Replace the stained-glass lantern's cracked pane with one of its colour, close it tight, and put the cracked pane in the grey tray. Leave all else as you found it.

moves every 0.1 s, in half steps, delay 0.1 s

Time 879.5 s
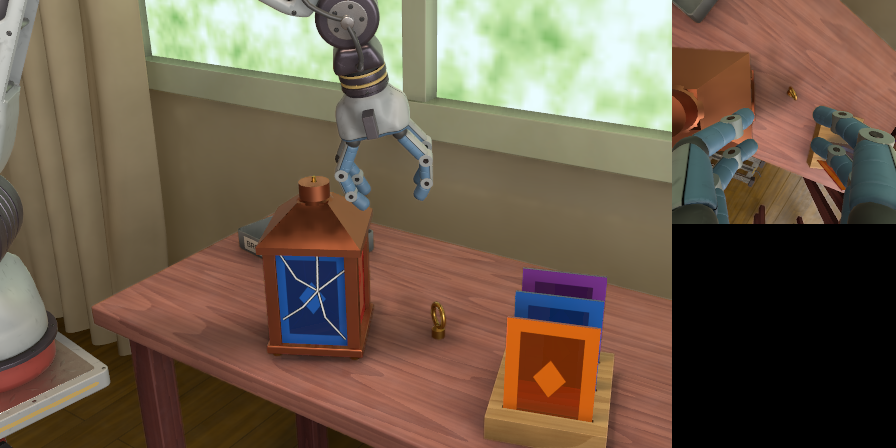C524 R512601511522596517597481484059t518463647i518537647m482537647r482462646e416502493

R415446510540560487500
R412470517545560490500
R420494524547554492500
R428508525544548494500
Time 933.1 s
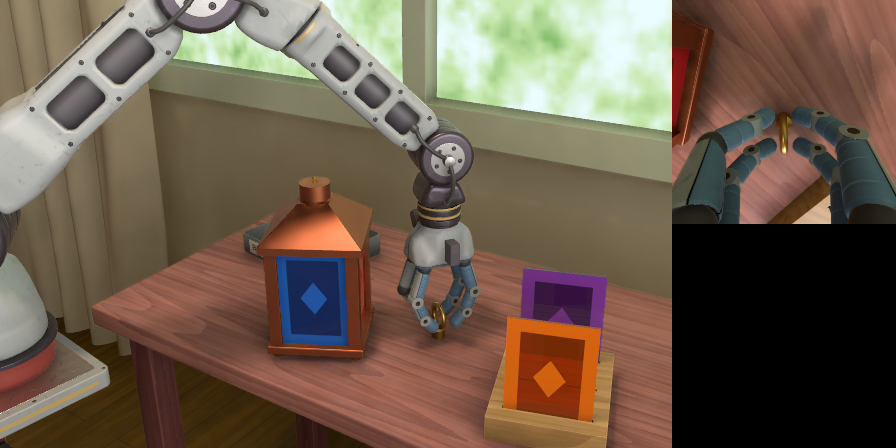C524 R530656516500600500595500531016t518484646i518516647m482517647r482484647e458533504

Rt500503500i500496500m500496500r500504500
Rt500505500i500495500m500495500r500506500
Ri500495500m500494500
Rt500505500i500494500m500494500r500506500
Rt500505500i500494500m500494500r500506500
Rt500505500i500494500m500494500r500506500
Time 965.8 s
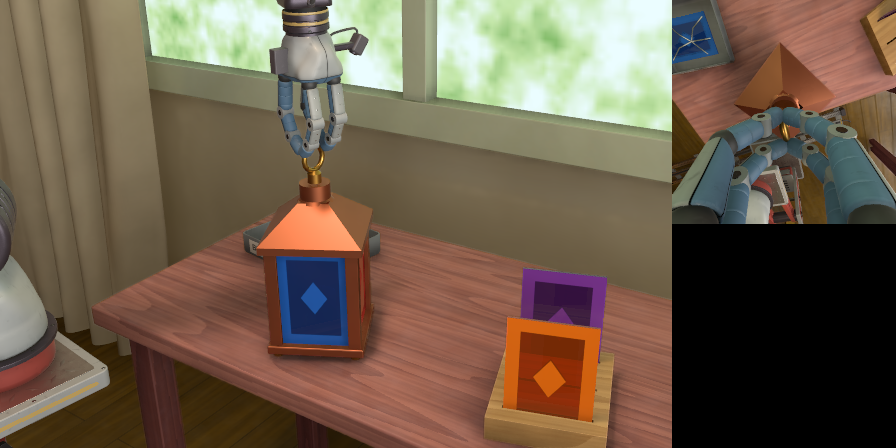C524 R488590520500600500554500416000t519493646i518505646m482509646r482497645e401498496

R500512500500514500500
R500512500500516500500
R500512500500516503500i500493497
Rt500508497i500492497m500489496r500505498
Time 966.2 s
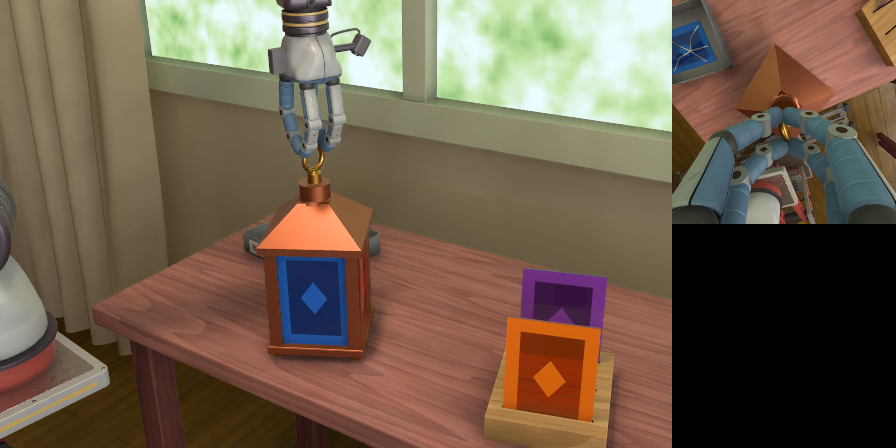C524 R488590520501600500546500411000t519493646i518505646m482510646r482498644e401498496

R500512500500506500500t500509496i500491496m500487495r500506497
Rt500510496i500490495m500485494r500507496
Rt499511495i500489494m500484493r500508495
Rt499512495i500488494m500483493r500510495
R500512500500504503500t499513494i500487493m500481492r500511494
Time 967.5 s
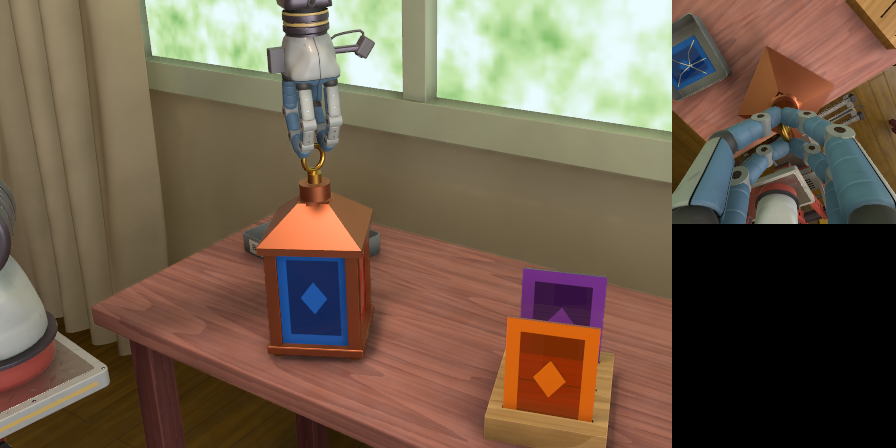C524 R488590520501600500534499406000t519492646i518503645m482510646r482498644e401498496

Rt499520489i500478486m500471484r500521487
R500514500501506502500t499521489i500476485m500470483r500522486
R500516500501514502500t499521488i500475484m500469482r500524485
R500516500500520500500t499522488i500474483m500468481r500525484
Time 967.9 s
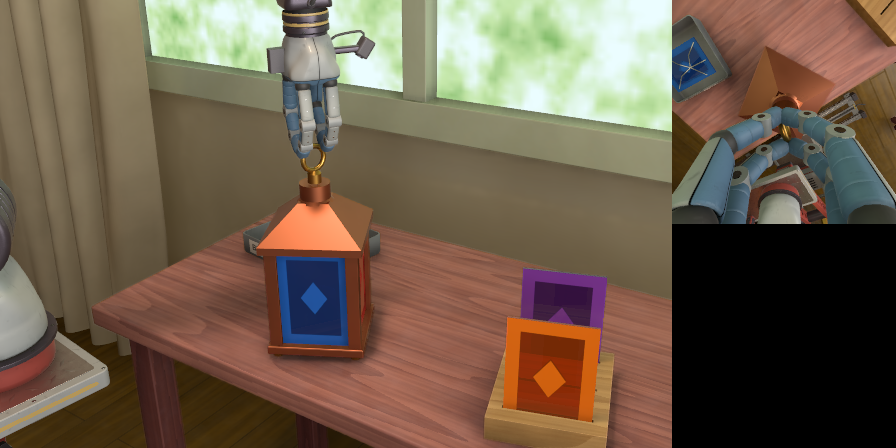C524 R488590520500600500531500405000t519493646i518503645m482510646r482498644e401498496

R500516500498524501500t499523487i500473482m500467480r500526483
R500516500500524500500i500472481m500466479r500527482
R500516500501524502500t499524486i500471480m500465478r500528481
R500516500501524502500t499525485m500464477r500528480
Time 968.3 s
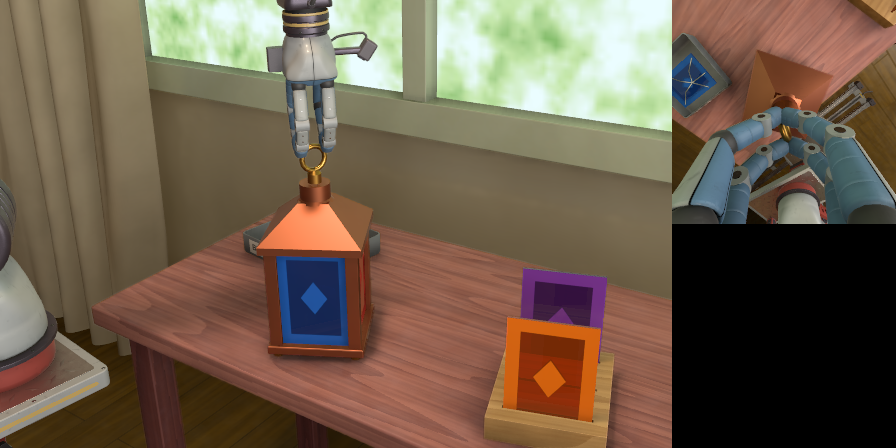C524 R488590520500600500515500401000t519493646i518503645m482510646r482498644e401498496

R500516500500520500500t499526484i500470478m500463476r500529479
R500516500500514500500i500469477m500462475r500530478
Rt499527483i500468477m500461474r500531477
Rt499528483i500467476m500460473r500532476
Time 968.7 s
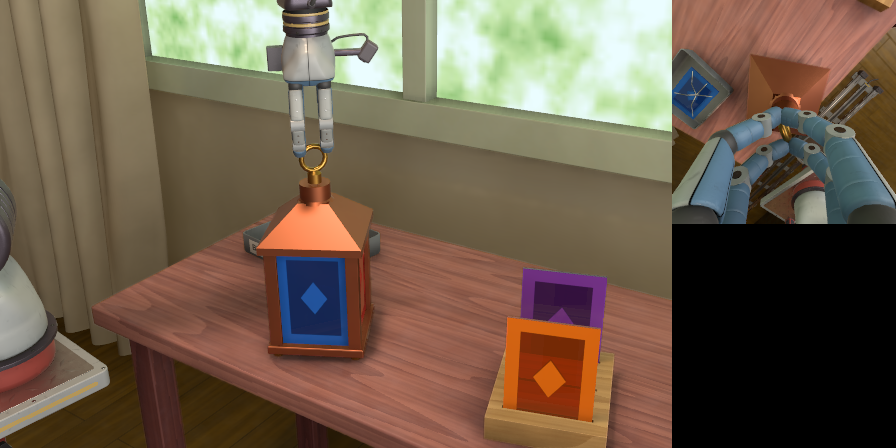C524 R488590520500600500503500400000t519493646i518503644m482510646r482498644e401498496

Rt499529482i500466475m500459472r500533475
Rt499529481i500466473m500458470r500534473
R500516500500508500500t499530480i500465472m500457469r500535472
R500516500500516500500i500464471m500457468r500535471
R500516500500522500500t499531479i500463470m500456467r500536470
R500514500501526502500t499532478i500463469m500455466r500537469
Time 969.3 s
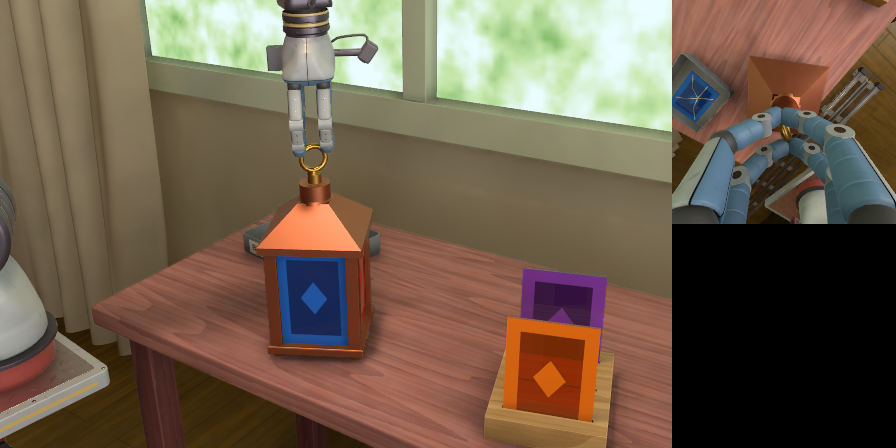C524 R488590520500600500498500400000t519493646i518502644m482510646r482498644e401498496

R500514500501530502500
R500516500500534500500
R500514500500528500500
R500500500500492500500
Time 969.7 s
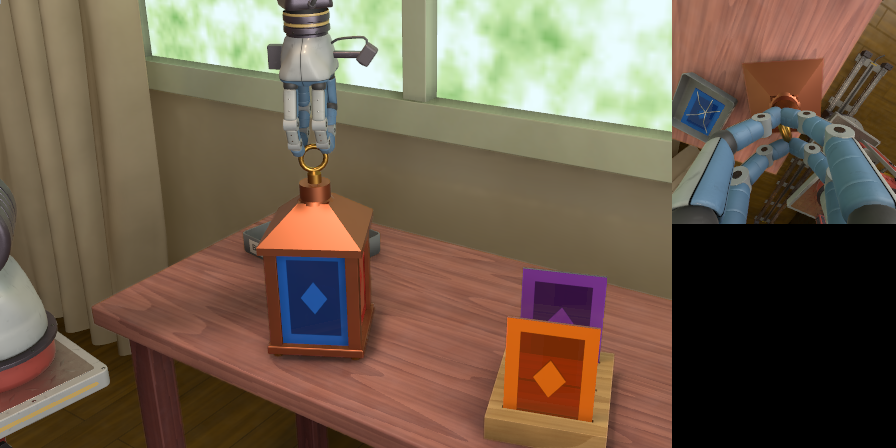C524 R488590520500600500478500402000t519493646i518502644m482510646r482499644e401498496

Ri500463470
hold
Rr500538468
hold
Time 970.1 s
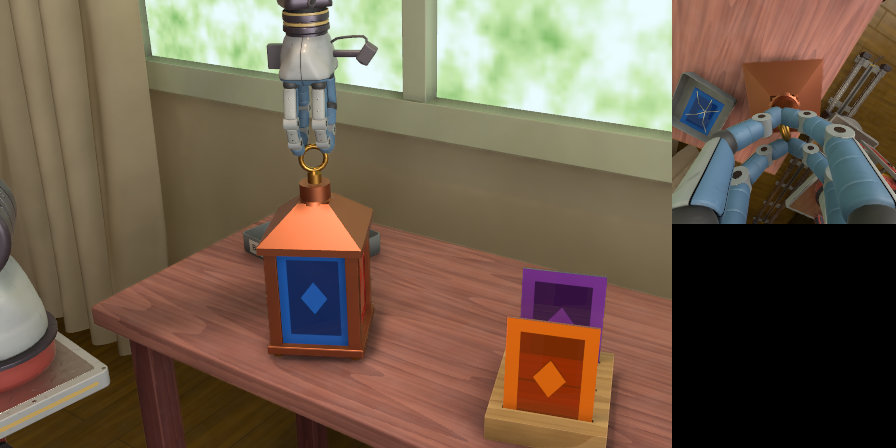C524 R488590520500600500482500402000t519494646i518502644m482509646r482498645e401498496

R501500502t499530480i500464472m500457468r500536470
R501492502t499516489i500479485m500472482r500521484
R500476500t499493498i500507499m500500496r500492498
R494454499502500496500t499480500i500524502m500518500r500475501
R485440497504500489500t500480502i500525504m500522502r500473504
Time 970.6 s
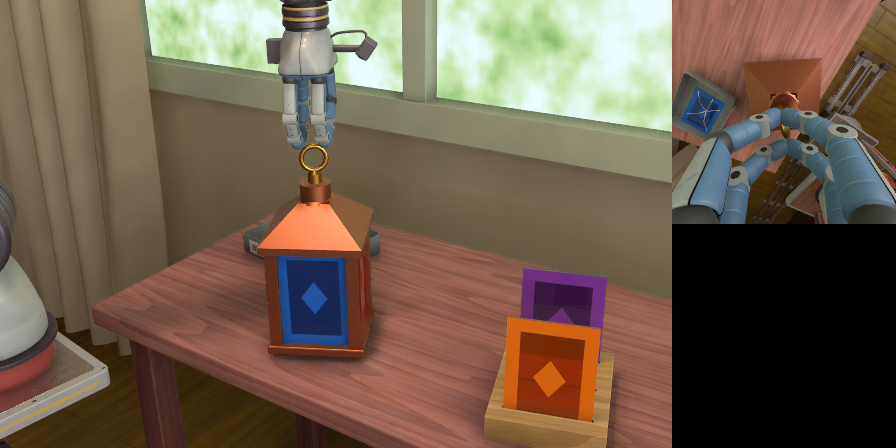C524 R488587520500600500482500402000t518490644i518504643m482508644r482496643e401498496

R465446491506500478500i500520503m500518503
R455456487508500471500
R455466487508500471500r500497500
R467480490506500478500
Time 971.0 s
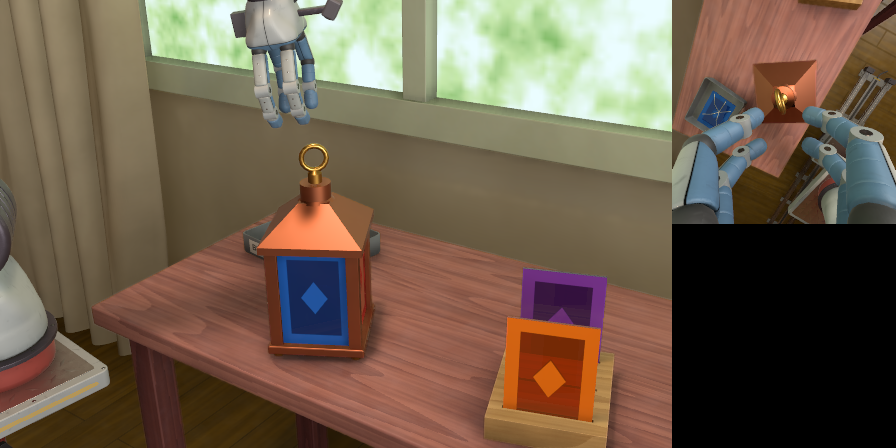C524 R481576518517598505482508402039t518472647i518527646m482527647r482472647e384496492

R484490495503500488500
hold
hold
hold
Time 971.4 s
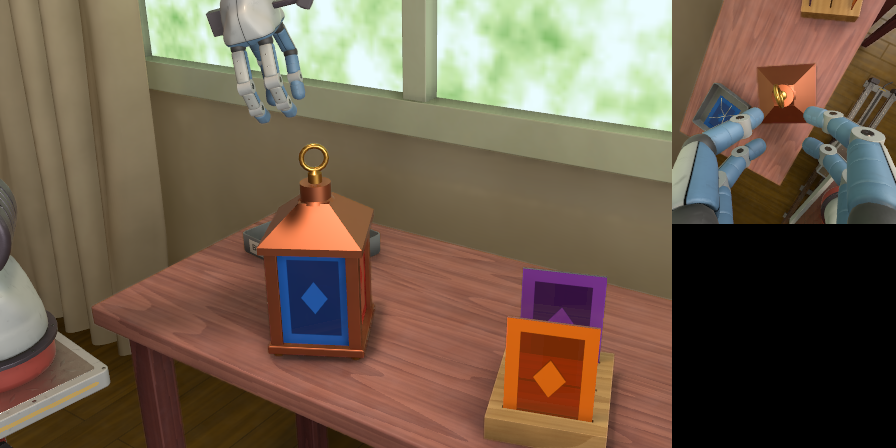C524 R478574517525597507483512402040t518472647i518528646m482528647r482472647e373495488

hold
hold
hold
hold
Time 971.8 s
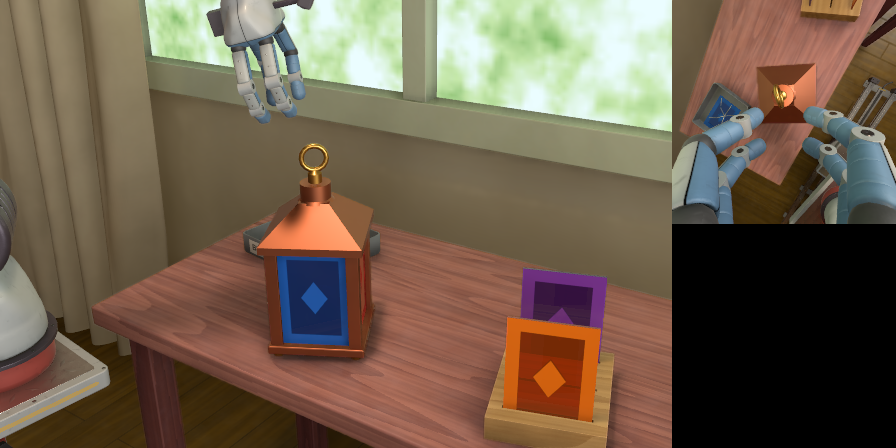C524 R478574517525597507483511402040t518472647i518528646m482528647r482472647e373495489

hold
hold
hold
hold
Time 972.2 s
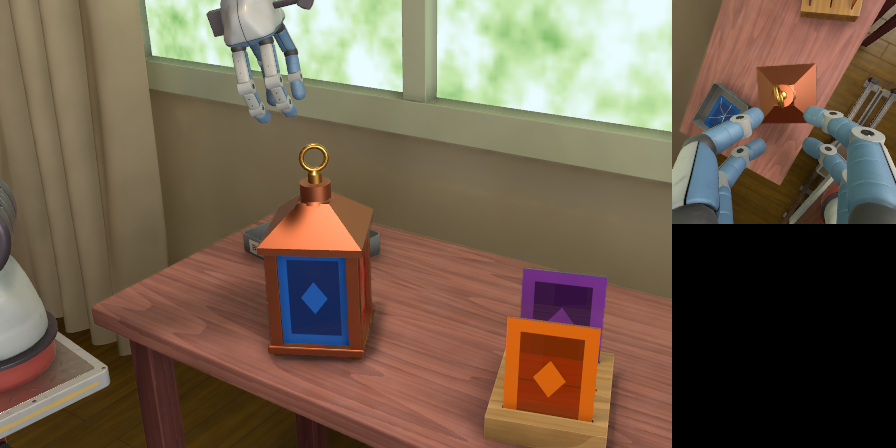C524 R478574517525597507483511402040t518472647i518528646m482528647r482472647e373495489

done
